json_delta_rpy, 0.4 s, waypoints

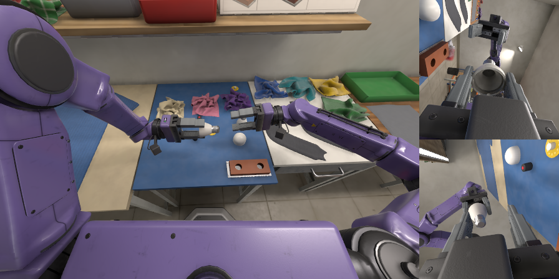R 448 -91 174, 0 98 -21, 0 -21 -98, 60. L 401 28 190, 0 -100 0, 0 0 100, 52. Base. Head 0 57. Camera 120 0 566, 54 0 -84, 0 -100 0

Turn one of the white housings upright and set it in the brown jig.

{"right": {"position": {"x": 61.8, "y": -35.0, "z": -35.2}, "rotation": {"roll": -27.6, "pitch": -0.1, "yaw": -0.3}}, "left": {"position": {"x": -0.1, "y": 0.0, "z": -0.2}, "grip": 0.52}, "head": {"pan": 0.1, "tilt": 0.0}}
